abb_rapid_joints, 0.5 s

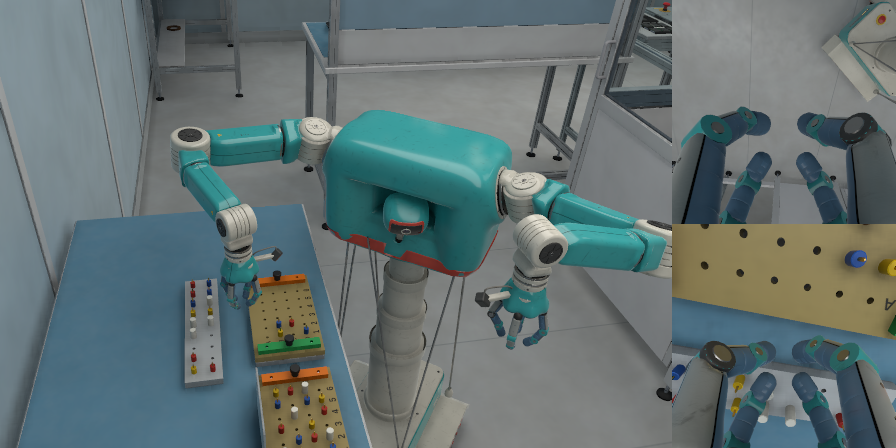R joints 80 63 -75 110 92 -83 57, 441 -245 90, -1 0 -100, 100 9 -1, 22, tips 0 -18 123, 17 0 123, 0 18 124, -18 0 123. L joints 78 81 -51 108 -75 104 -42, 418 353 243, 1 0 -100, 0 -100 0, 32, tips 0 22 123, 22 0 123, 0 -23 124, -23 0 123. Torso joints 406. Base. Camera 1323 415 1045, -74 -36 -56, -46 89 4
T_ROB_R: MoveAbsJ [79.9,63.5,-75.1,109.6,92.2,-83.2,57.5], vmax, fine, tool0;
T_ROB_R: g_MoveTo 22.2;
T_ROB_R: Set_thumb [0.0,-17.6,123.1];
T_ROB_R: Set_index [17.4,0.0,123.1];
T_ROB_R: Set_middle [0.0,18.1,123.5];
T_ROB_R: Set_ring [-17.7,0.0,123.3];
T_ROB_L: MoveAbsJ [78.2,80.9,-51.3,108.1,-75.3,104.2,-42.0], vmax, fine, tool0;
T_ROB_L: g_MoveTo 32.0;
T_ROB_L: Set_thumb [0.0,22.5,123.0];
T_ROB_L: Set_index [22.3,0.0,123.3];
T_ROB_L: Set_middle [0.0,-22.9,123.5];
T_ROB_L: Set_ring [-22.9,0.0,123.0];
Set_torso [406.2];
Set_base [0.0,0.0,0.0];

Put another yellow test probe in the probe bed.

T_ROB_R: MoveAbsJ [74.8,71.9,-75.3,104.7,92.1,-80.2,43.4], vmax, fine, tool0;
T_ROB_R: Set_thumb [0.0,-17.4,123.1];
T_ROB_R: Set_index [18.0,0.0,123.3];
T_ROB_R: Set_middle [0.0,18.0,122.7];
T_ROB_R: Set_ring [-18.1,0.0,123.2];
T_ROB_L: MoveAbsJ [78.5,81.0,-51.5,108.0,-75.2,104.2,-42.1], vmax, fine, tool0;
T_ROB_L: g_MoveTo 32.1;
T_ROB_L: Set_index [22.4,0.0,123.2];
T_ROB_L: Set_middle [0.0,-23.0,123.5];
T_ROB_L: Set_ring [-23.0,0.0,122.9];
